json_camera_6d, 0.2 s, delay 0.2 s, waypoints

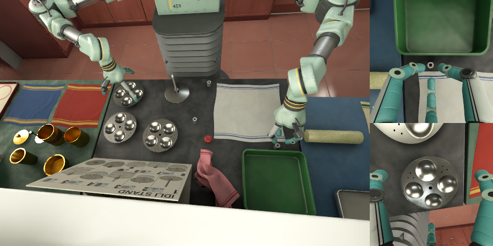R -283 -161 897, 11 44 89, -68 -62 39, 142, tips 0 -95 139, 82 47 139, -82 47 139. L 346 54 690, 8 72 69, -92 33 -23, 31, tips 0 24 146, 20 -12 146, -20 -12 146. Base. Camera 751, -12 -44 -89
{"right": {"position": [-0.283, -0.161, 0.897], "rotation": [-0.724, 0.652, -0.226, -0.680, -0.620, 0.391], "gripper": 0.142, "thumb": [0.000, -0.095, 0.139], "index": [0.082, 0.047, 0.139], "middle": [-0.082, 0.047, 0.139]}, "left": {"position": [0.346, 0.054, 0.690], "rotation": [0.392, 0.612, -0.687, -0.916, 0.326, -0.232], "gripper": 0.031, "thumb": [0.000, 0.024, 0.146], "index": [0.020, -0.012, 0.146], "middle": [-0.020, -0.012, 0.146]}, "base": [0.000, 0.000, 0.000]}

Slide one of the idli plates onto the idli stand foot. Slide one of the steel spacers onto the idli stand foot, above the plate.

{"right": {"position": [-0.280, -0.153, 0.914], "rotation": [-0.729, 0.647, -0.223, -0.675, -0.625, 0.392], "gripper": 0.142, "thumb": [0.000, -0.095, 0.139], "index": [0.082, 0.048, 0.139], "middle": [-0.082, 0.048, 0.139]}, "left": {"position": [0.350, 0.076, 0.713], "rotation": [0.381, 0.621, -0.685, -0.921, 0.321, -0.220], "gripper": 0.031, "thumb": [0.000, 0.024, 0.146], "index": [0.020, -0.012, 0.146], "middle": [-0.020, -0.012, 0.146]}, "base": [0.000, 0.000, 0.000]}
